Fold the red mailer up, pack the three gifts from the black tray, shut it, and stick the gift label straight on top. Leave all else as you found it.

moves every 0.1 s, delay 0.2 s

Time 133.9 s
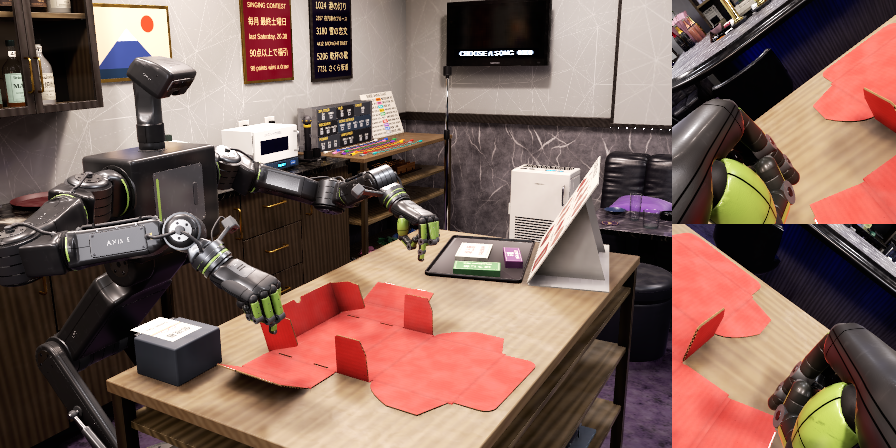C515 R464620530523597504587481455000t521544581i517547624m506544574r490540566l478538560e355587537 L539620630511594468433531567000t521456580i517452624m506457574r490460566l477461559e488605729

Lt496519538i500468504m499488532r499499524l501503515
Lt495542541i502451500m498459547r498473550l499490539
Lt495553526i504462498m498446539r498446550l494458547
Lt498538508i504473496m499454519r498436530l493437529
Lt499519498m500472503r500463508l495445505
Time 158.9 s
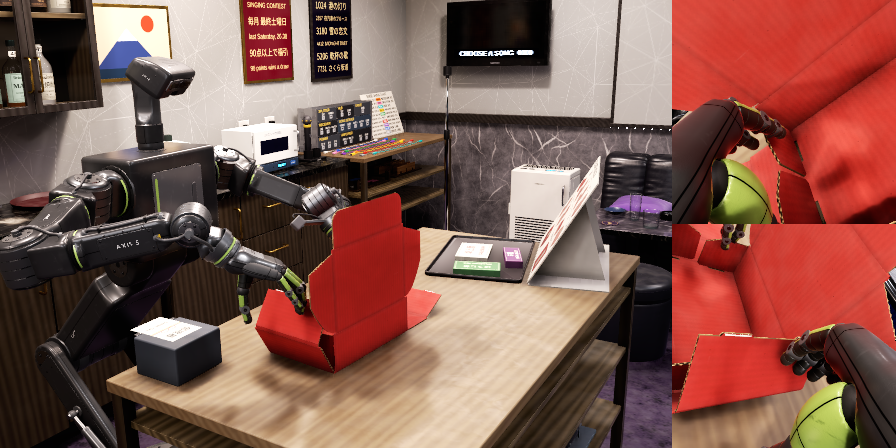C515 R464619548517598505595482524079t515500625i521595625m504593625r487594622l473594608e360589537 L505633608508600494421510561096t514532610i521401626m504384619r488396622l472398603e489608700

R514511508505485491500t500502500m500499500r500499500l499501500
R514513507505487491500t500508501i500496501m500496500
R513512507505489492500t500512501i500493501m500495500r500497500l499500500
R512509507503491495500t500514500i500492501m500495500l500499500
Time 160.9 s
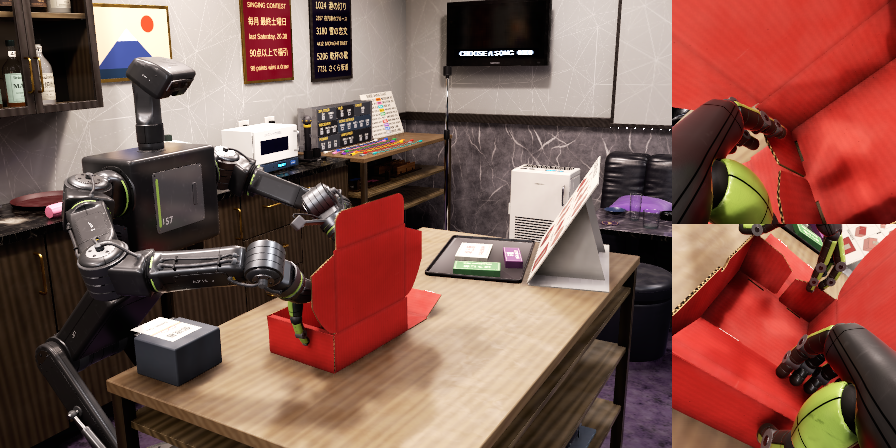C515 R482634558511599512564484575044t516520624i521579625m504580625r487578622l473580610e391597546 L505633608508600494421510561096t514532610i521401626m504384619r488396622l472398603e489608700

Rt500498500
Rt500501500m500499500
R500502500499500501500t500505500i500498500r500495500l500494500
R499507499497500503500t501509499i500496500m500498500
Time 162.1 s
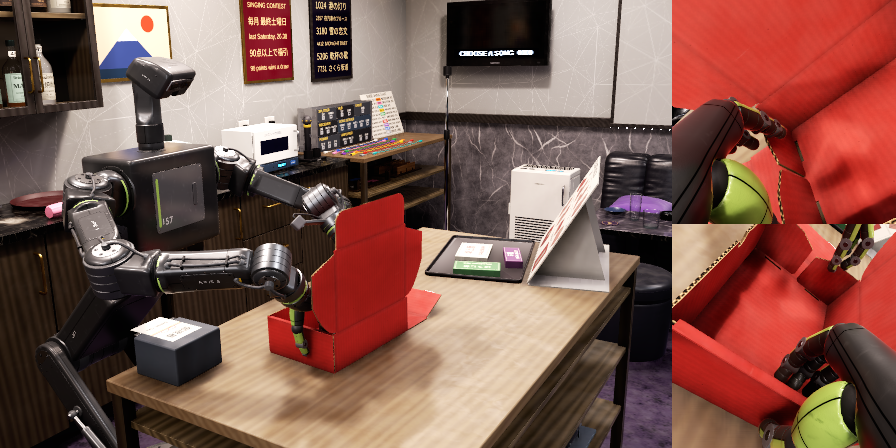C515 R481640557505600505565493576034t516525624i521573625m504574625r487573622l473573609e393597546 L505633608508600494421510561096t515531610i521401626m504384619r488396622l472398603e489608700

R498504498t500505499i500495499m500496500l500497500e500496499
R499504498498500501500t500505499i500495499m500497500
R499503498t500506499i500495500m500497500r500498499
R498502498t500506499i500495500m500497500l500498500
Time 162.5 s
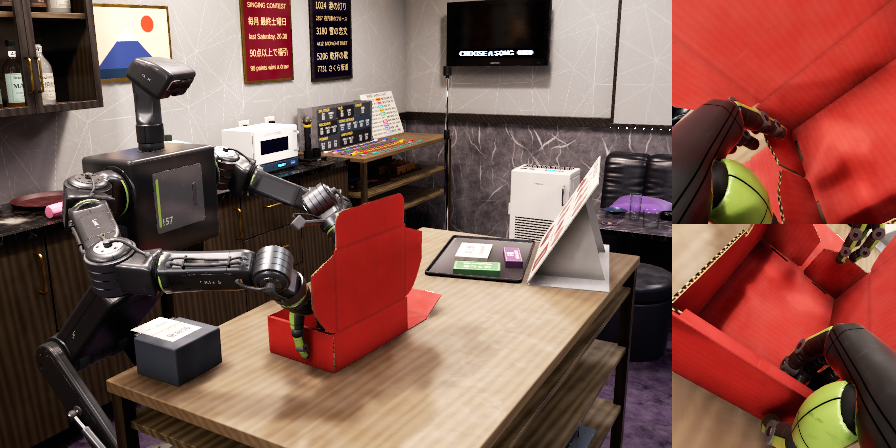C515 R480643556502600502565497576027t516529623i521570625m504570624r487571622l473569609e393596546 L505633608508600494421510561096t515531610i521401626m504384619r488396622l472398603e489608700

R498502498t500507498i500494499m500496499
R498503498499501501500t501508498i500492498m500495499l500498500
R498504497t501509498i500491498m500494499l500498500
R497504497t501510497r500499500
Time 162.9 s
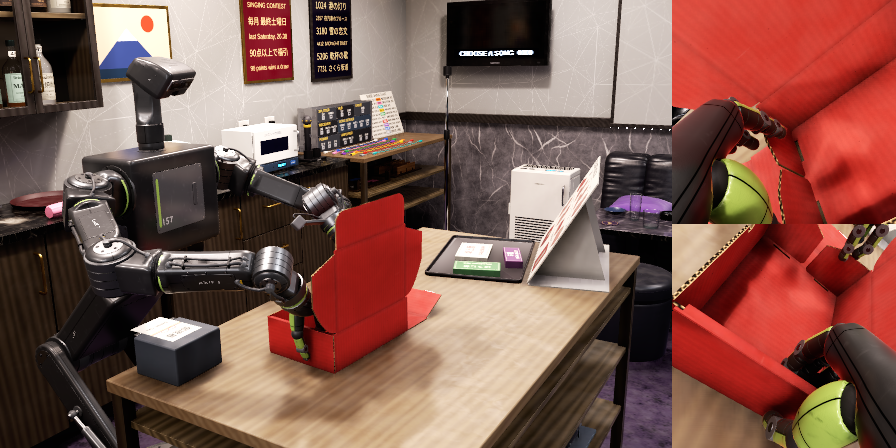C515 R480643556502600501564498576022t516532623i521568625m504569625r487569621l473567609e393596546 L505633608508600494421510561096t515531610i521401626m504384619r488396622l472398603e489608700

R497505496499500502500t501511497i499491498m500494498
Rt501512496i499490498m500493498
R496506496t501513496i499489497r500498500l500499500
Rt501514495i500488497
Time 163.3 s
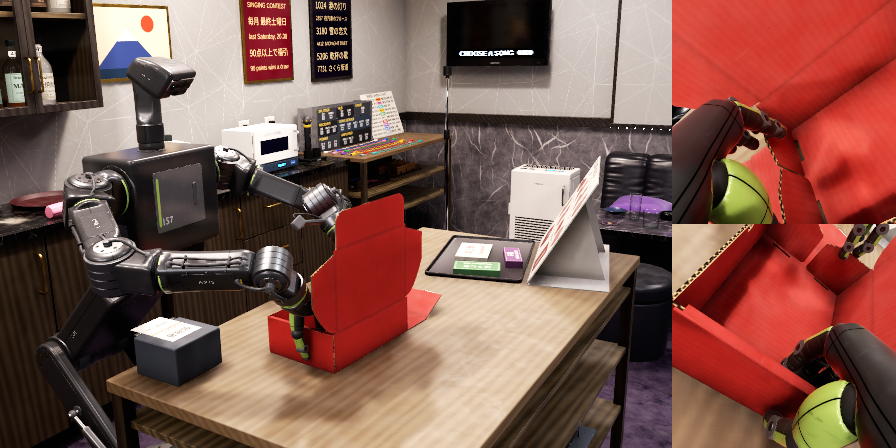C515 R480643556501600501565499576021t516532623i521568625m504569625r487569621l473566609e393596546 L505633608508600494421510561096t515531610i521401626m504383619r488396622l472398603e489608700

Rt502515495m501492498l500498500
Rt502516495i500487497r500497500
hold
Rt502518494i499486496m500491497l500499500
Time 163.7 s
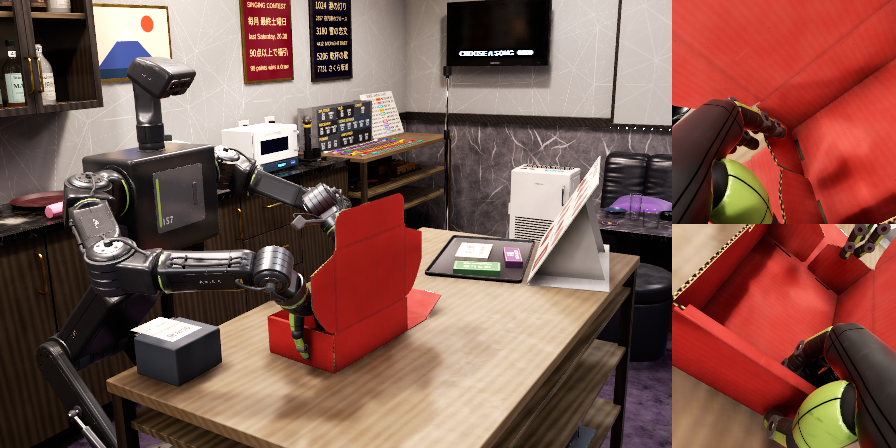C515 R480643556501600500565499576021t515533623i521568625m504569625r487569621l472565609e393596546 L505633608508600494421510561096t515531610i521401626m504383619r488396622l472398603e489608700

R497505496t502519493r501496499
hold
R497505496t502520492i500485496m501491497
L499506501
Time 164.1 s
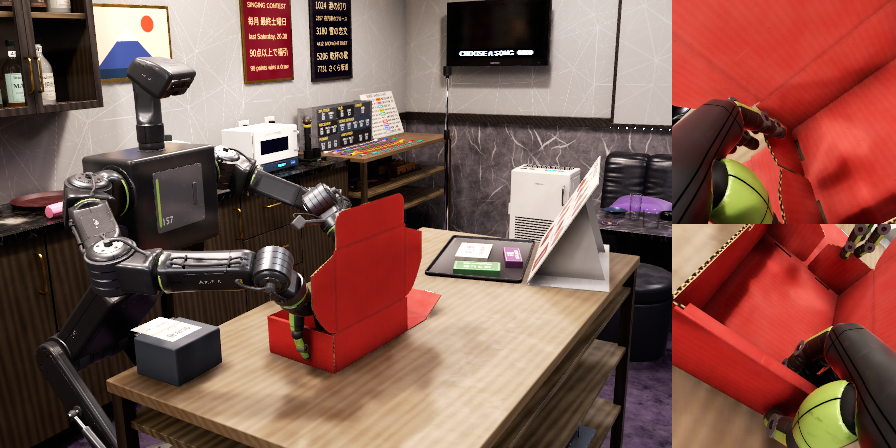C515 R480643556501600500565499576019t516534623i521567625m504568625r487568622l472565610e393596546 L505633608508600494421510561096t515531610i521401626m504383619r488396622l472398603e489608700

Rt503521491i500485495m501491497
hold
R497504497t503524490i499483495m500490497r500497499l500497499
Lt498499501i500498499m500504502r500499499l500498499
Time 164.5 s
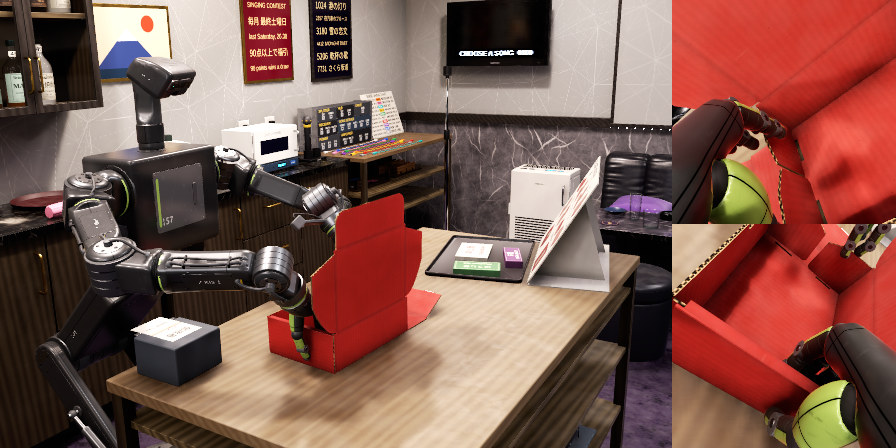C515 R480643555501600500565499576016t516535622i521566624m504567624r488567621l473565610e393596546 L505633608508600494421510561096t515531610i521401626m504383619r488396622l472398603e489608700

R498503498t503524490m500491498r500497500l501497499 Lt498499503i500489496m500500499r500491496l500492495
Rt503524489i499484495m500491498 Lt499499503i500480490m500496497r500484492l500487492
Rt503521490i500484495m500492498r500498500l500497500 Lt500499502i500480489m501495497r500487493l500486490
L500504501t502498501m501496498r500490494l500490492
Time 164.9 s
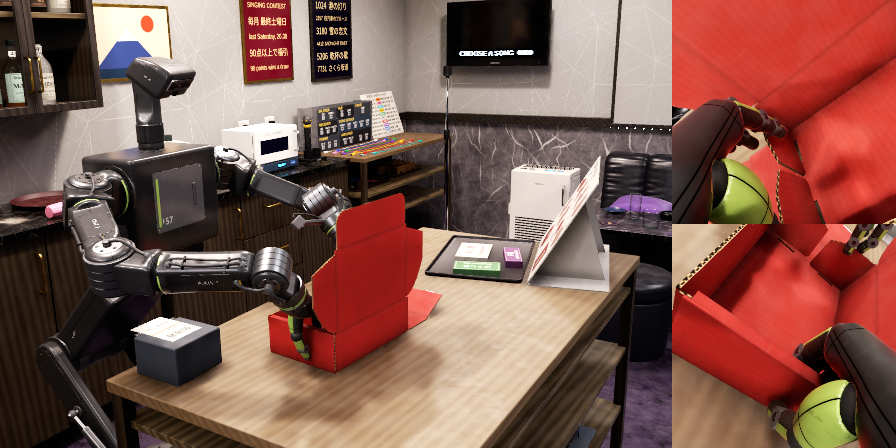C515 R479644554501600500565500576004t516542620i521560623m504561623r488564620l473562609e393596546 L505633608508600494421510561096t513531611i521399625m503382618r488394621l472396602e489608699

Rt503522489i500484494m500491497r500497499 Lr500494496
Rt503524489i499483494l500497499 Lt501503497i500494495m500497497r500492495l499495495
L499502501t501503497
R499501500t503525488m501491497 L499494501t500503497l499497497
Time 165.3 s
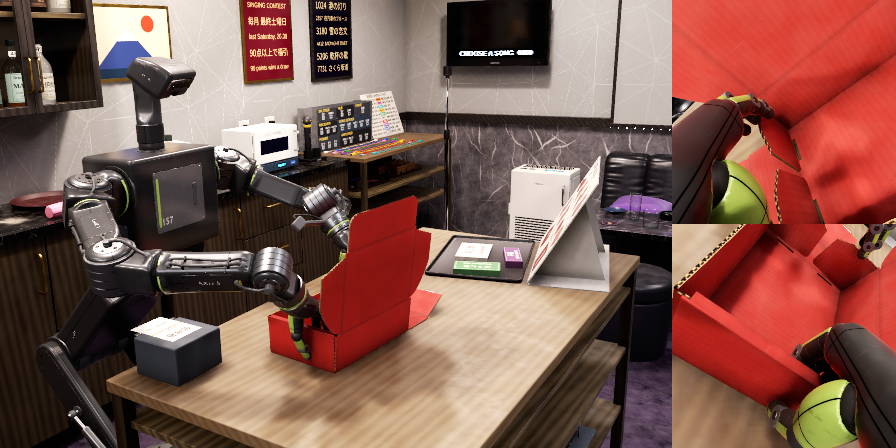C515 R479644555500600500565500576004t516541621i522559624m504560624r488562620l473561609e393596546 L505633608507600495421509561096t515529614i521379615m504375613r488379612l472382592e489608699

L498481501i500499499r500499499
L497472500500502500500m500501501e505484497
L495471499500506499500
L494478497500510497500
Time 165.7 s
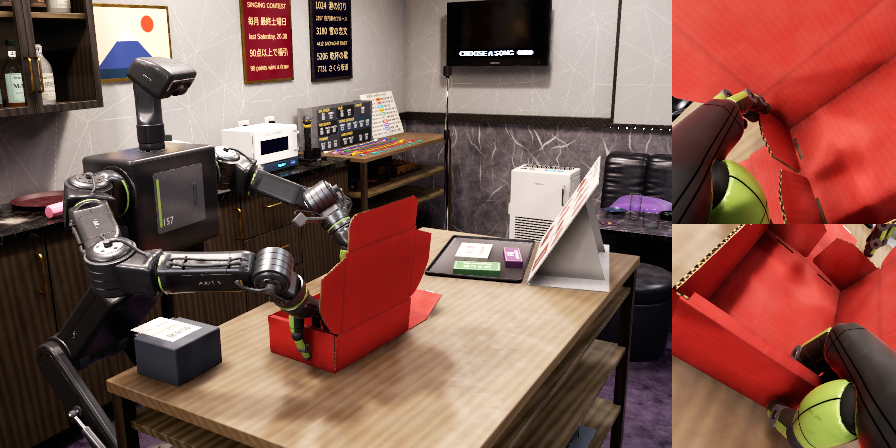C515 R479644555500600500565500576004t516541622i522559625m505560624r488561620l473560609e393596546 L505630609506600496421507561096t515532610i521375611m504373611r487373609l470378588e489607699

L493488494499514495500
R499501500 L492494491498516494500
Ri498483493m500490496 L492497491498517493500
L492497491499518493500
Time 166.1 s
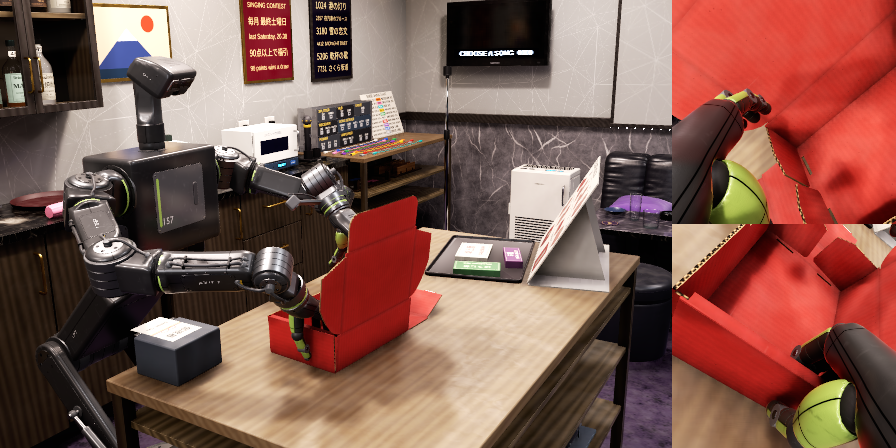C515 R479644555500600500565500576004t516541622i522559625m505560624r488561620l473560609e393596546 L503621607510599494431511571096t515532610i521375611m504374612r487374609l470378587e491602699

L492496491499518493500
L492496491498517493500
R499500500 L492497492498517494500
L492497492499517494500
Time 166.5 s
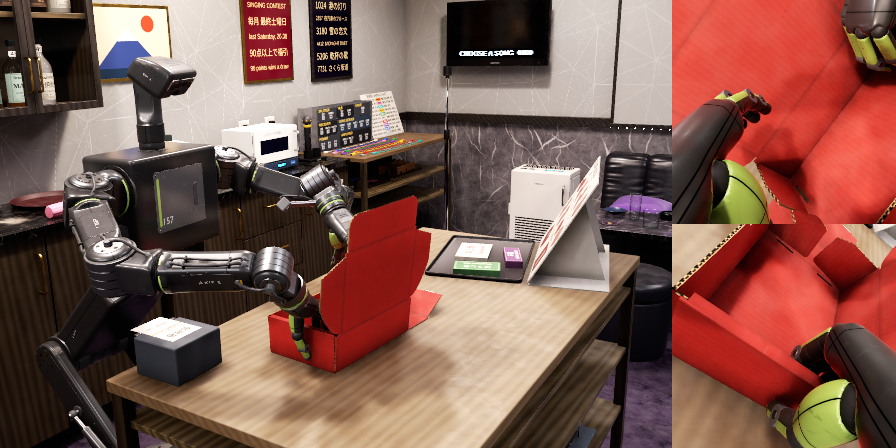C515 R479644555500600500565500576004t516540622i522559625m505560624r488561620l473560608e393596546 L500620603518598488454519587096t515532610i521375611m504374612r487374609l470378587e491602701

L492496491498518493500
L492496491498518493500
L492497492499517494500
Rt502525488m500490495l501499500 L492496492499517494500
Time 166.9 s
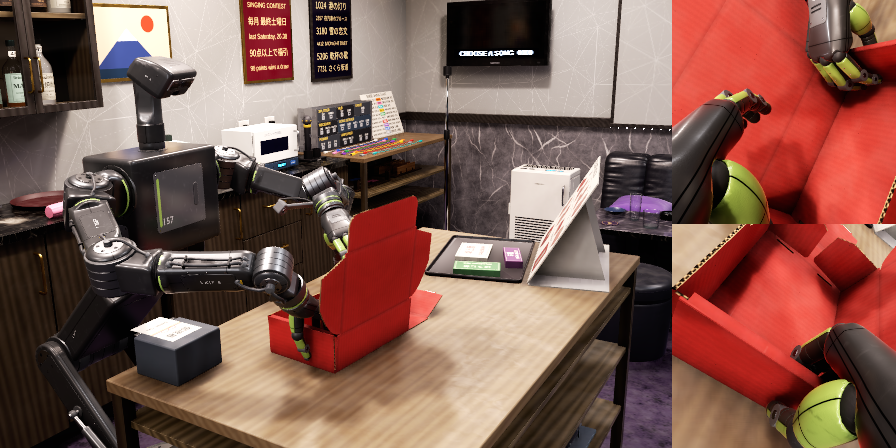C515 R479644555500600500565500576004t517540622i522559625m505559624r488561620l473560608e393596546 L496619598523595480480525595096t515532610i521375611m504374612r487374609l470378587e491602702

L492496492498518494500
L493496492498518493500e502494500
R499499500 L493497492498517493500
L492496491499517494500
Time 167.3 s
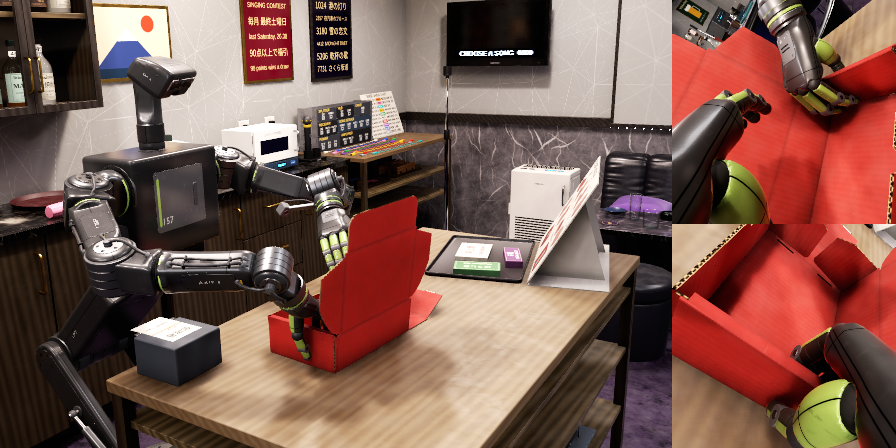C515 R479643555500600500565500576004t516540622i522559625m504559624r488561620l473560609e393596546 L493618594526592471509527596096t515532610i521375611m504374612r487374609l470378587e491601703

L492496491499518494500
L492496492498518493500
R499499501i498483492m500489494r500499500l500499500 L492497492498518493500
L492496492498517494500
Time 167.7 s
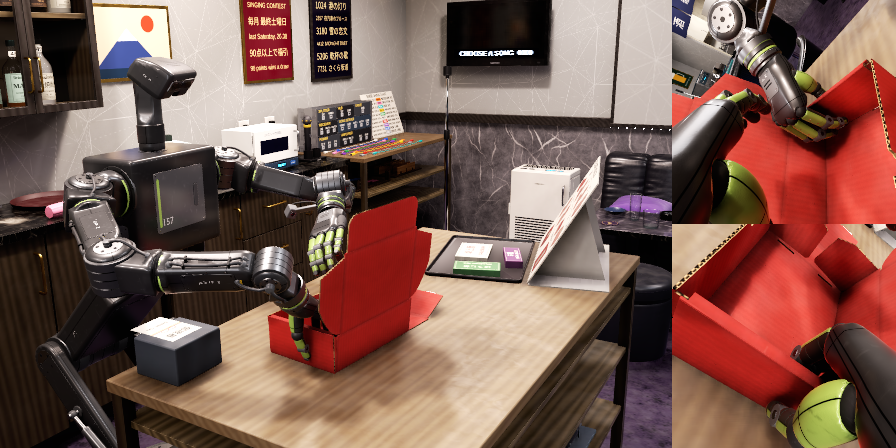C515 R479643554500600500565500576004t516540622i522559625m504559624r488561620l474560609e393596546 L490616590526589462536527589096t515532610i521375611m504374612r487374609l470378587e492599701

L493496492499517494500
L494496493499515494500
L495497495499511495500
R499498501 L496498498499507497500
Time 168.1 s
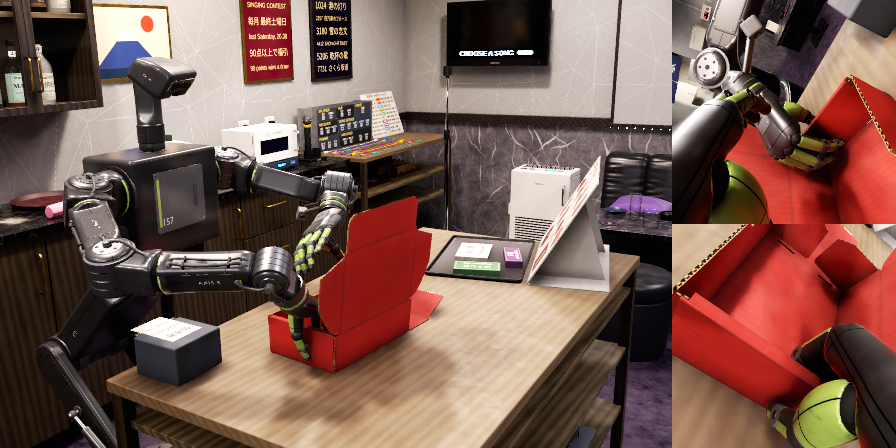C515 R479643554500600500565500576004t516540622i522558624m504559624r488561620l473560609e393596546 L486615586524585453561525576096t515532610i521375611m504374612r487374609l470378587e491599697

hold
R500498501
hold
hold
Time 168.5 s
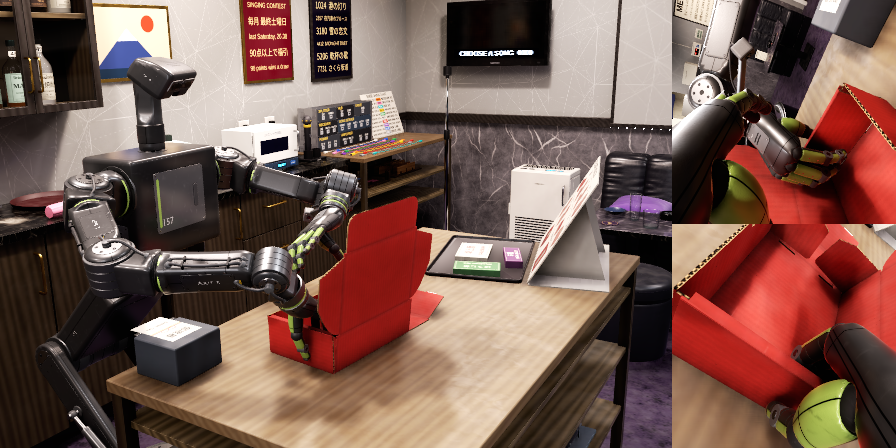C515 R479643554500600500565500576004t516540622i522558624m504559624r488561620l473560609e393596546 L485614584522583449570522568096t515532610i521375611m504374612r487374609l470378587e491599694

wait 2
R498497502 L500500501
hold
R499498502t502524489m501488494r500498500l499499500
hold
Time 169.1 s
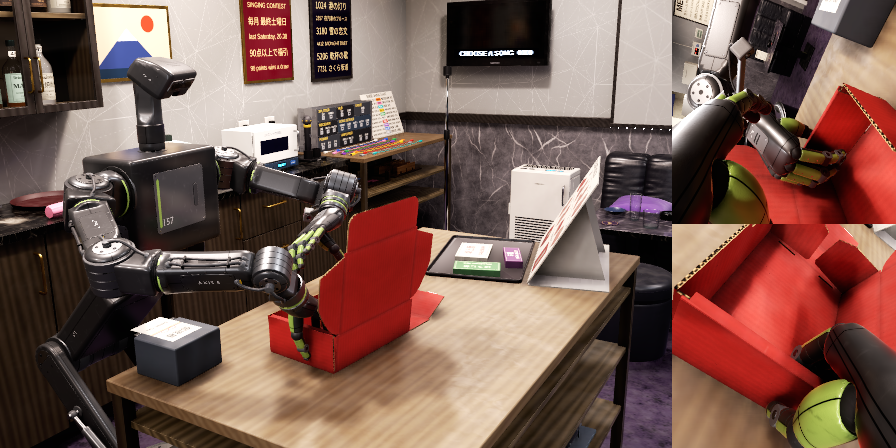C515 R479643555500600500565500576004t516540622i522558624m504559624r488561620l473560609e393596546 L485614584522583450570522568096t515532610i521375611m504374612r487374609l470378587e491599694

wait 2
Lt510492505i501498499m500499500
Lt542467509i502492495m500494500r499497499
Ri498484493r500498500l501498500 Lt563435498i504489493m500487498r498493497l497500499
Lt556408476i504488491m500477492r496486492l494500499
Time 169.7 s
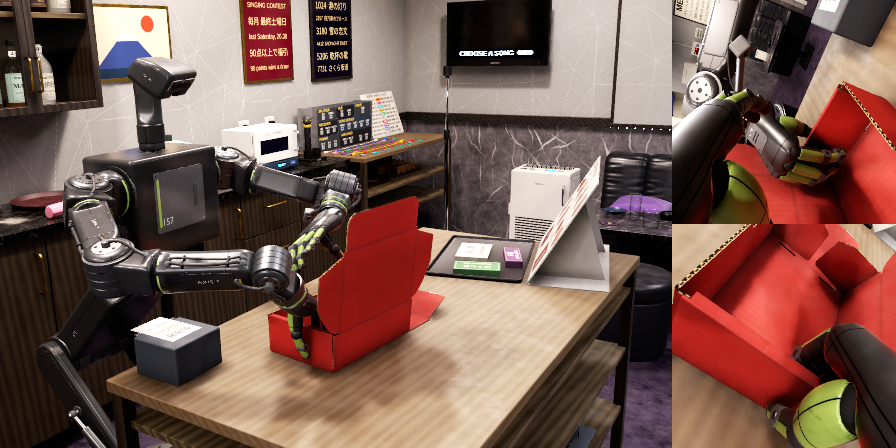C515 R479643555500600500565500576004t516540622i522558624m504558624r488560621l472559609e392596546 L485615584522583450570522568096t517531611i521374611m504373612r487374609l470378587e491599694

Lt516401459i503491493m500480491r496486491l491499498
Rt501525488m501489493r500497499 Lt484423462i502493494r497491494l492498497
Lt474457478i501496496m501499499l495499498
Lt485487496i500513510m501507506r499499499l498498497
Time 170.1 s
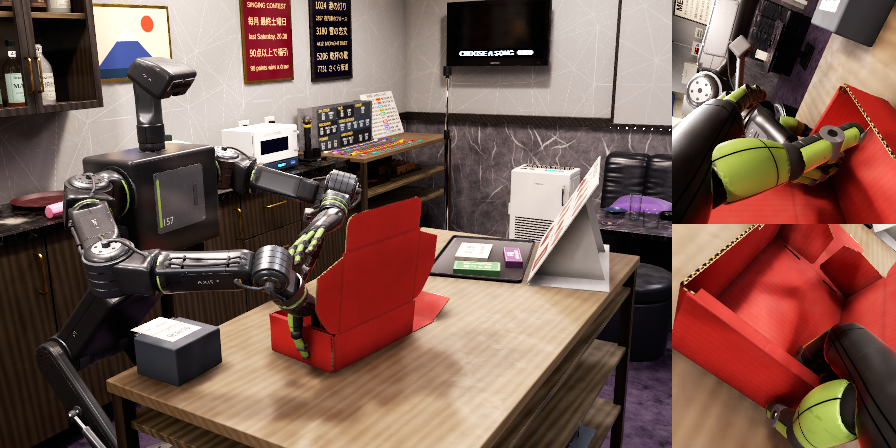C515 R479643555500600500565500576004t516540622i520558624m504558624r488559621l473558609e392596546 L485615584522583450570522568070t587441594i526361601m504350605r484360602l465380589e491599694

Lt493505509i497561521m500544523r501517513l499503503
Lt492518520i495595493m500594507r504570520l504534516
Lt481528524i495583455m501602462r507602486l513573503
Lt477526517m501568443r506584449l517577467
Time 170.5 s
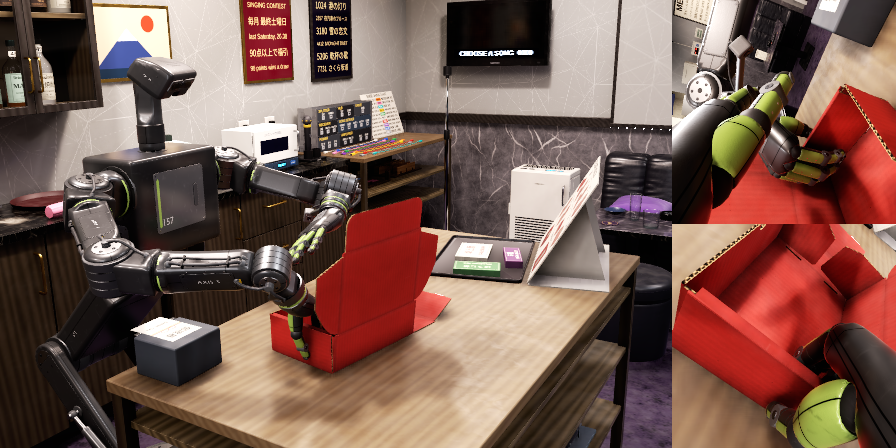C515 R479643555500600500565500576004t516540622i520558624m505558623r488558621l473558609e392596546 L485615584522583450570522568018t562401577i526376612m505359613r482359602l461381590e491599694

Lt480519511r504539441l509549451
Lt489510504l505512463
Lt496504501i500499495m500500493l503498486
Rt500522490i500485494m500489494 Lt499502500m500499495r500499497l501498495
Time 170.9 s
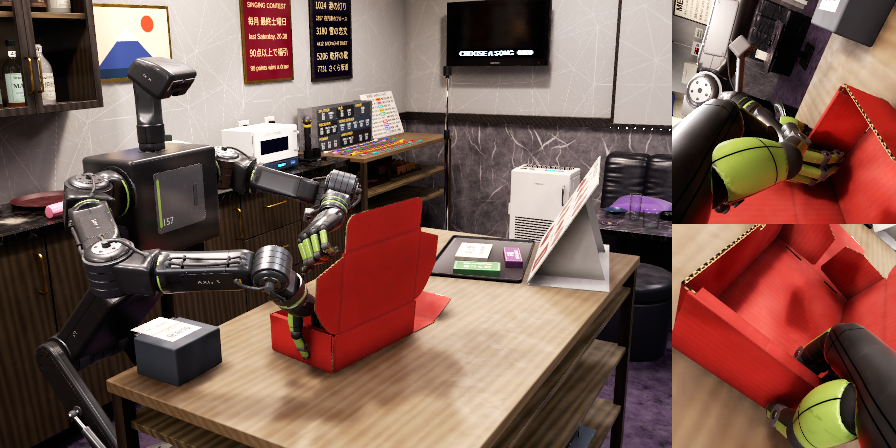C515 R479643555500600500565500576004t516540622i520558624m505558623r488558621l473558609e392596546 L485615584522583450570522568000t539430601i521459568m505461572r490463569l475464569e491599694

Rt499516494i500489496m500491495 L495502496500501500500
R499499501t499511496i500491497m500492496r500499500l499500500 L490505488500502500500t499501500
Rt499508497i500493498m500494497 L484510478500503500500
R499500500t499507498i500494498m500495498 L480513471500503500500
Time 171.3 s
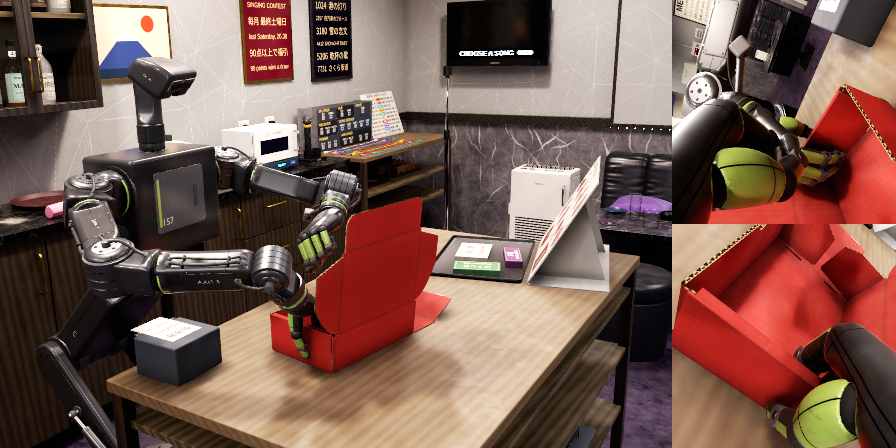C515 R479643555500600500565500576004t516540622i520558624m504558623r488558621l473558609e392596546 L485615583522583449570522567000t535434602i521458564m505460564r490462559l478462555e491599694

Rt499506498i500495498m500496498 L478515469500503500500
R499500501m500497499 L478515470500503500500e489503470
Rt499507498i500495499m500496499 L484517477500503499500e490503477
L491519486
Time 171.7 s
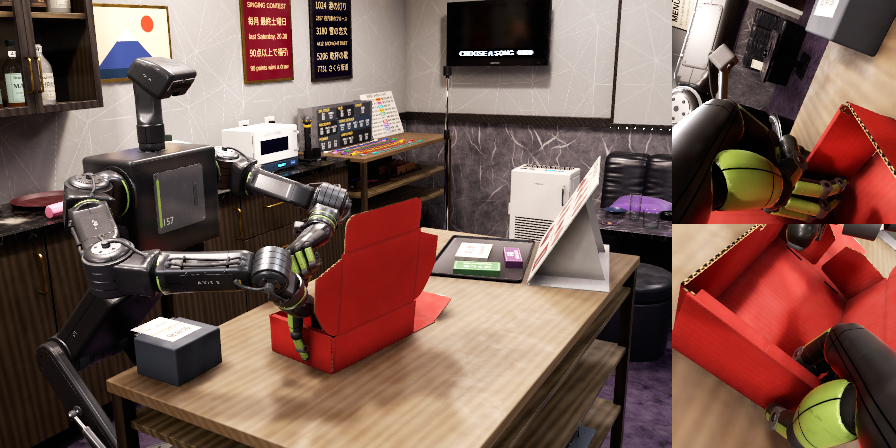C515 R479643555500600500565500576005t516538623i520559625m504558623r487558621l472558609e392596546 L476621572519584449573522564000t535435602i521458564m505460564r490462559l478462555e487602682

R500501502t499506499i500495499 L496519494499501500500
Rt499506498 L500515499
L501512502
R499502501 L500511502500500500500
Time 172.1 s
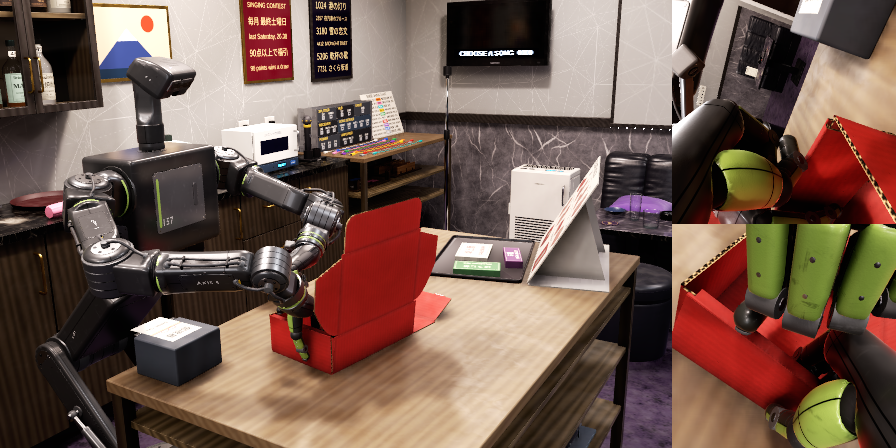C515 R479643555500600500565500576005t516538623i520558625m504558624r487558621l472558609e392596546 L471629564518584448575522562000t535435602i521458564m505460564r490462559l478462555e483605676

Rt500507498 L500514502
R500502501 L500518502t501503503
L500521502
R500503501 L500525502t502504505
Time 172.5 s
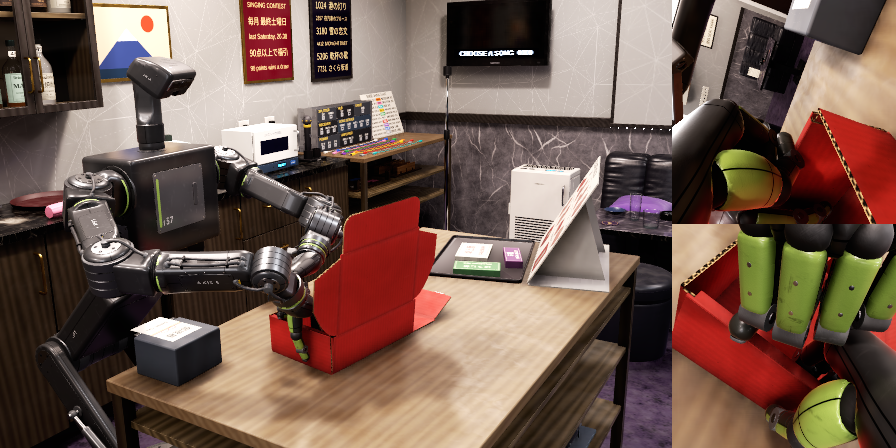C515 R479643555500600500565500576005t515538623i520558625m504558624r487558621l472558609e392596546 L472632564517583447575523562000t533432598i521458563m505460564r490462559l478462555e482607676

L500525502t503506507
hold
Lt504508509
Lt504509510i500501500
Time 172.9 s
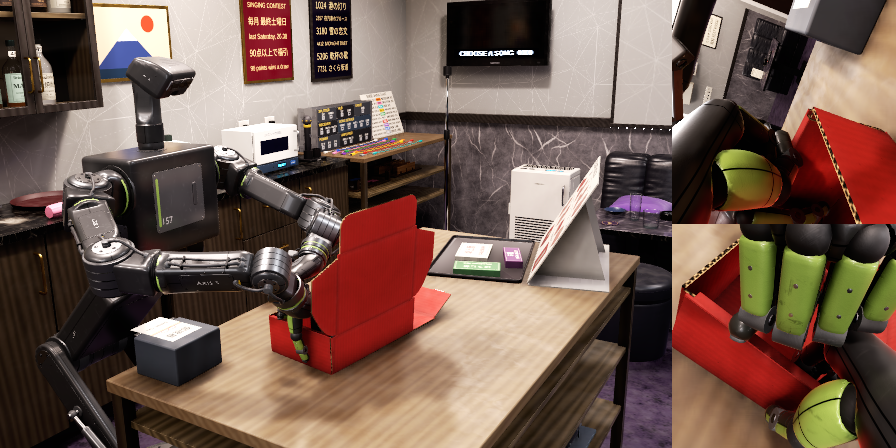C515 R479644555500600500565500576006t515537623i520558625m504557624r487557621l472558609e393596546 L472633564516583446575525562000t533431596i521457563m505460564r490462559l478462555e481608676

Rt500509498 Lt504509511
Rt501517494i500492497m500495498l500499500 Lt505510512i500500499
Rt501518493i500491497r500499500 Lt505511512
R500502501t500507497i500496499m500498499
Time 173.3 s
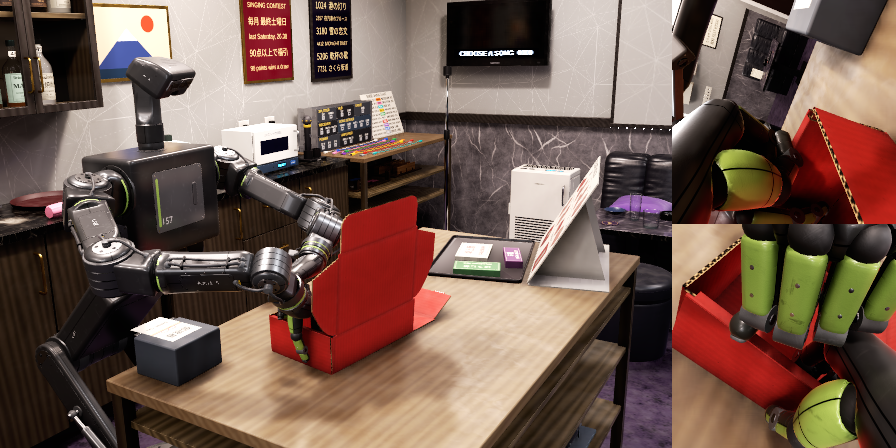C515 R479644555500600500565500576005t515537624i520558625m504557624r487557621l472558609e393596546 L472633564515583447574526562000t533431597i521457563m505460564r490462559l478462555e481608676

Rt500499500i500501500m501500500r500501500l500501500 Lt506512513i500500499
Rt500497500i500503500m500503500r500503500l500503500 Lt506513514
Rm500503500l500504500 Lt507514514i499500498
R500502500t500499500 Lt507516515
Rt500497500i500503500m500502500r500503500l500504500 Li500500498
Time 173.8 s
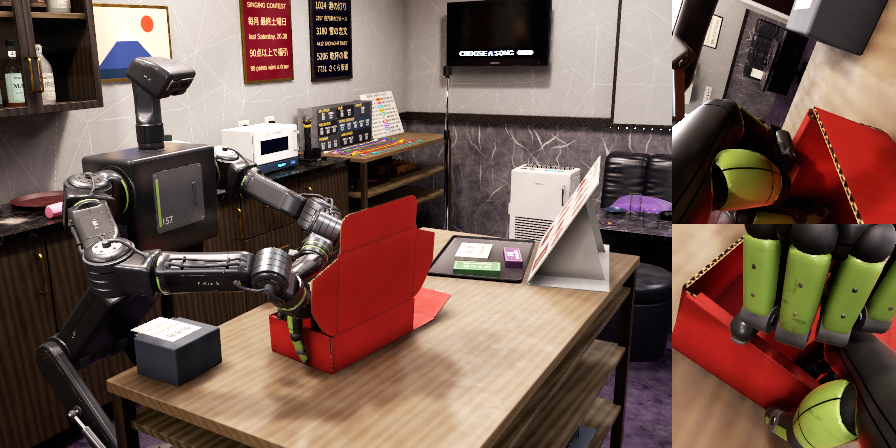C515 R479644555500600500565500576009t515535624i520559625m504559624r487559621l472559609e393596546 L472633564515583447574526562000t533430598i521455562m505460564r490462559l478462555e481608676

Rt500497500m500502500r500503500 Lt508518515
Lt508518516i500501498
Rt500497500i500502500m500502501r500503500l500505500 Lt508519516
R500500499t500495500i500504500m500505501r500505501l500507500 Lt509520516
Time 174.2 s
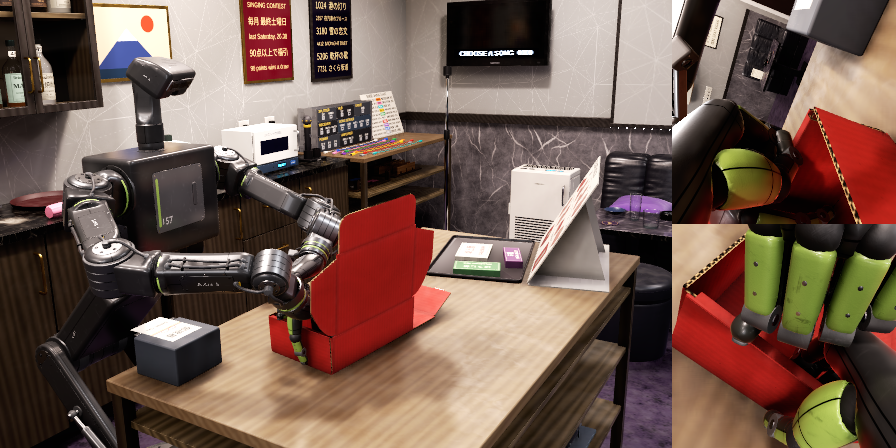C515 R479645555500600500565500576015t515532624i520562625m504561624r487562621l472563609e393597546 L472632564515583447574526562000t533430598i521454562m505460564r490462559l478462555e481608676

R500503499m500505501
R500507499t500497501
R500506500i500502501 L499520502t509521516
R500504499 L499514501t509522516
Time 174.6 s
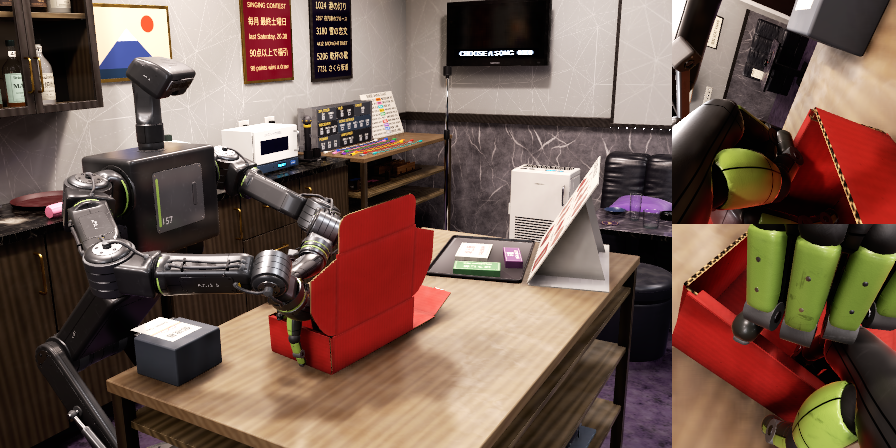C515 R479646555500600500565500576024t515527624i520566625m504566625r487567622l472569609e393597546 L472632564515583447574526562000t533430599i521454562m505460564r490462559l478462555e481608676

Ri501503501m500502501 L498508499t510522515
Rm500501501 L498503498t509522514
Ri501504501 L499498499t508522513
Ri500504501 L500494501t506520510i500501501
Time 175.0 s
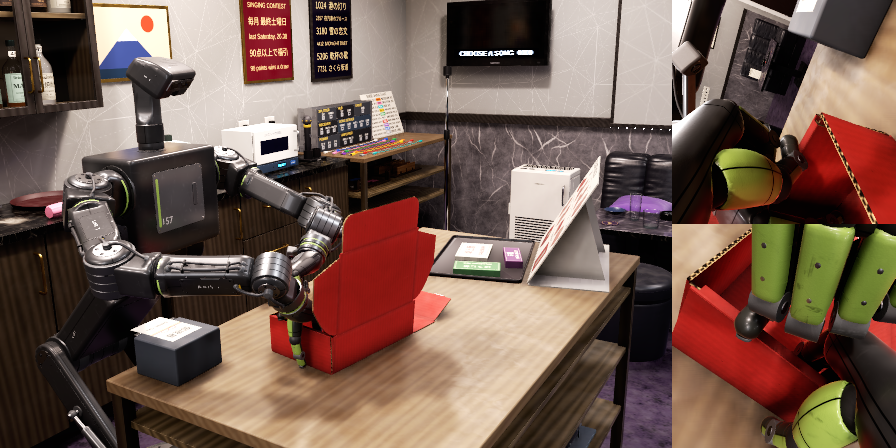C515 R479646555501600500565499576025t514527625i521565625m504567625r487567622l472570609e393597546 L471631564516584448575525562000t536435605i520455560m505460564r490462559l478462555e482607676

R499504500 L501489502t505516507i500502502
L503484504t503512504
L503485504t501507501i500501502
Lt495490494i500501501
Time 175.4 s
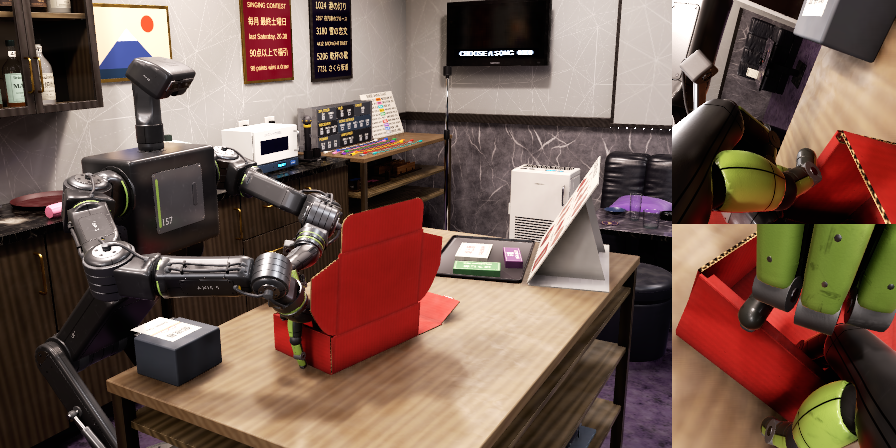C515 R479646555501600501565499576026t514527625i521568625m504568625r487567622l472570609e393597546 L471627563517584448575523562000t542451614i520457562m505460564r490462559l478462555e482605674

Lt493486492
Lt494485491i500501501
Lt496489492
Lt498492494
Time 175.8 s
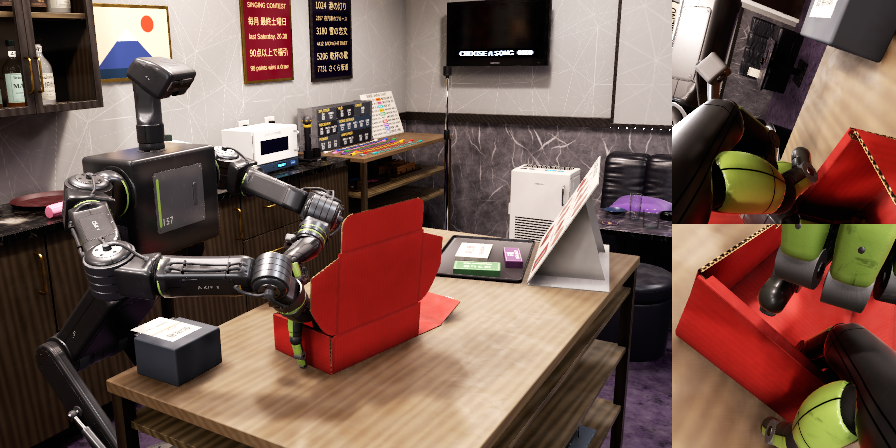C515 R479646555501600501565499576026t514527625i521568625m504567625r487567622l472570609e393597546 L472624564518584448575522562000t536442608i520458563m505460564r490462559l478462555e483603675

Rt501503499i499500500m500499500r500497500l500497500 L502498504
R498502501t501510498i500496499m500498499 L509495510500501500500e504497506
R499501501t502517495i499492498m500495498r500498500 L517491516500502500500t500499499e507494512
R500499501t502523492i500487497m500494498 L523488523500503500500
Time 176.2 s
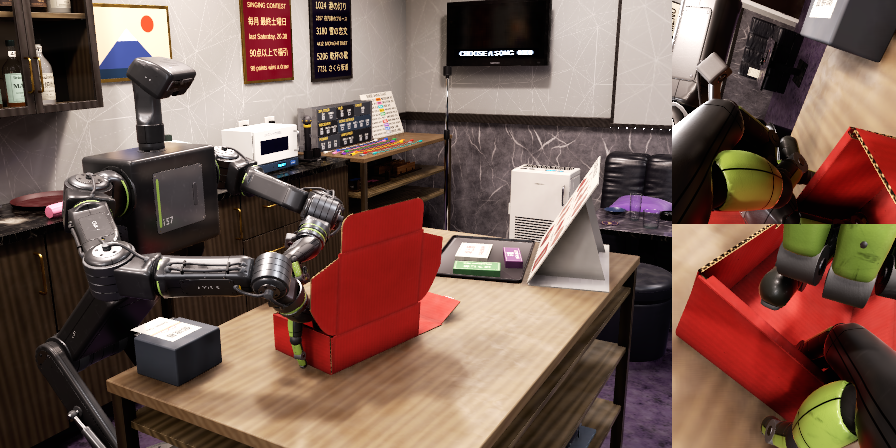C515 R479646555501600501565499576025t515528624i521568625m504567625r487566622l472569609e393597546 L472624565518584448576522562000t534435602i520458564m505460564r490462559l478462555e483603675

R499497501m500495498 L525487526500504500500
R500495502t501507498i500495499m500498500r500496500l500496500 L521488522500504500500
R500495502t500500501i500497500m500500501r500495500l500495500 L514492516
Rt499498501i500499500m500501501 L506496508
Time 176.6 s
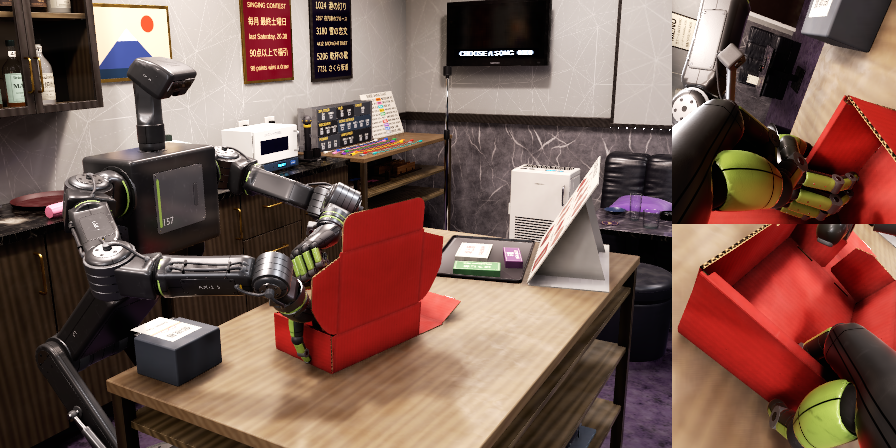C515 R479645555500600500565500576005t516542621i521562624m504562623r487565622l472567609e393597546 L483619574516584447578522558000t534435602i520458564m505460564r490462559l478462555e487601682

R499498501t499497501m500500501r500497500l500497500
Rr500498500l500498500
Rt500505499i500496499m500498500 L499499501
Rt502517493i499490497m500495498
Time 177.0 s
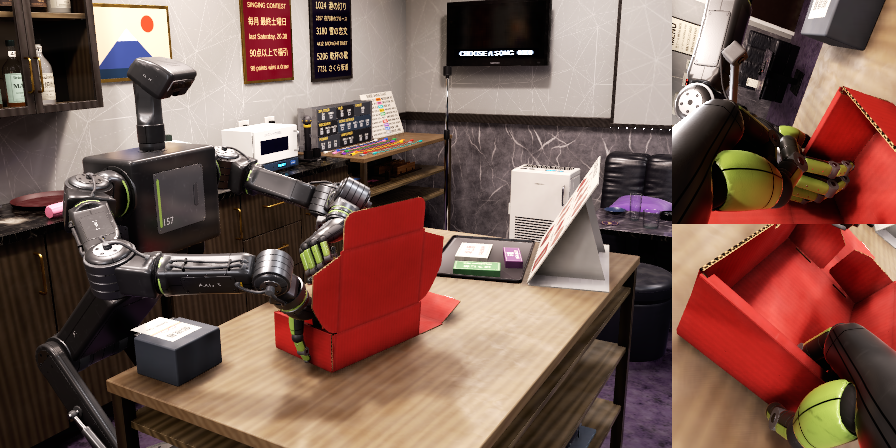C515 R479645555500600500565500576009t516538622i521562625m504562625r487560622l472562609e393597546 L486618576515584447579522557000t534435602i520458564m505460564r490462559l478462555e488600684

Rt504529486i499484494m501492497
Rt504528485i499483493
Ri500482493m501492497r501494498l500499500 L501499504500499501500
R500499502t503526486i500481493m500491496l500498500 L504499509500496502500
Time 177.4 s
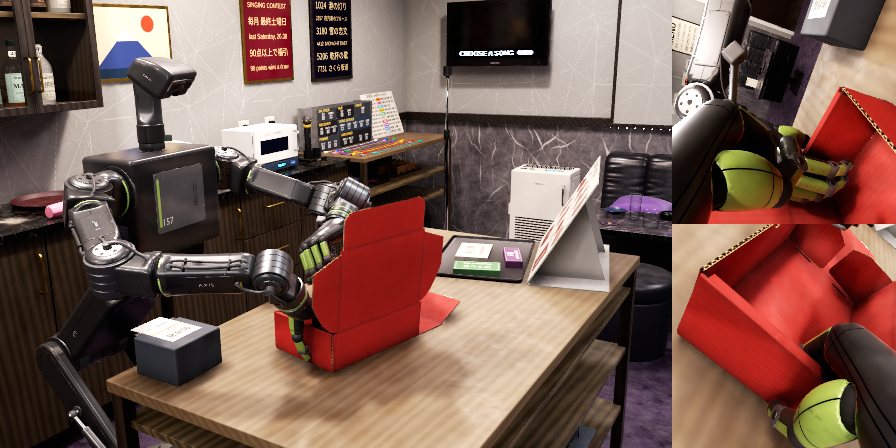C515 R479645555500600500565500576004t516542622i520561624m504560624r487559622l472561609e393597546 L485618576515584447579522557000t534435602i520458564m505460564r490462559l478462555e488600684

R500499503500499500500 L506499515501492503500
L510499522502487504500
R501498502500499500500m500492497 L512499527502484505500
R501498502499499500500 L513499529502483506500e506496533
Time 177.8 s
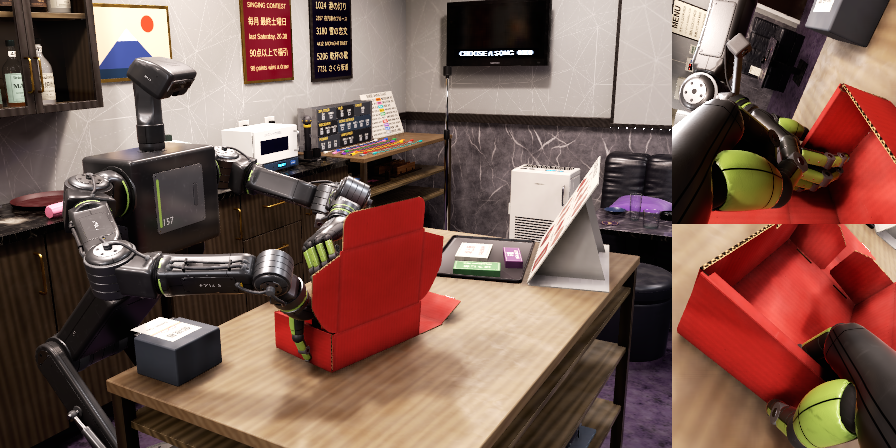C515 R479645555500600500564500577003t517542622i522561625m504559624r488557622l472559609e393597546 L488618580517585450573524564000t534435602i520458564m505460564r490462559l478462555e489601688

R501498503499499500500 L514500530502483507500e505495530
R501499503500498500500 L514499530502483506500
R501499502 L513500529502482506500
R501498502500498500500 L514499529503482506500
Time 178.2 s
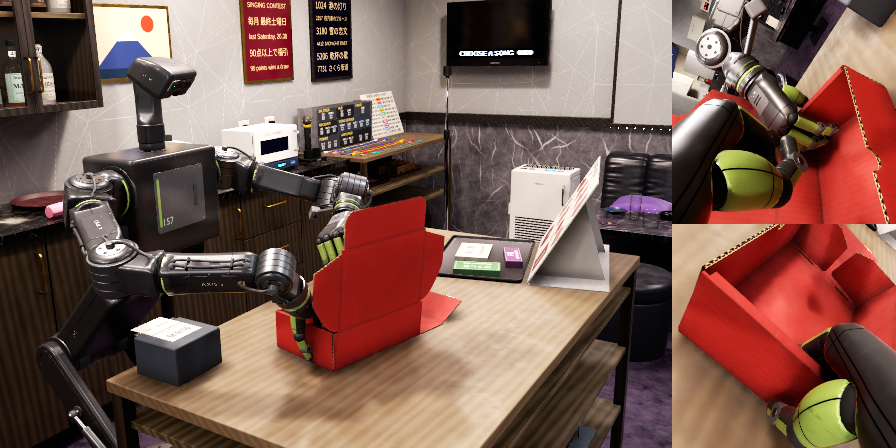C515 R480645556500600500563500578003t517542622i522561625m504559624r488557621l472559609e394597547 L495618593520588458552527581000t534435602i520458564m505460564r490462559l478462555e492599702

R501498503 L514499530503482507500
R501499503499498500500 L514499529502483506500
R501499502 L514500529502483506500
R501499502500498500500 L514499529503482506500
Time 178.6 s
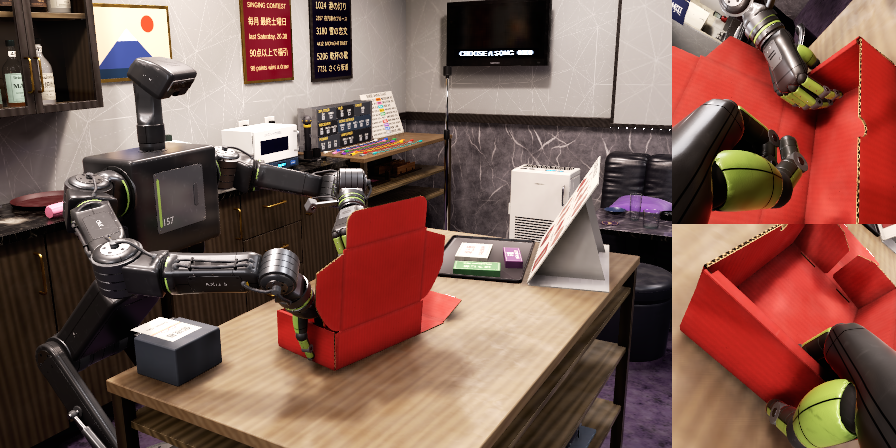C515 R481645557500600500561500579003t517542622i522561625m504559624r488557621l472559609e395597547 L501618606522592467525527593000t534435602i520458564m505460564r490462559l478462555e492598714

R501499502500498500500 L514499530503482506500
R501498503500498499500 L513499529503483506500
R500498503499498500500 L513499529503483507500
R500499502500498500500 L514499529503482506500
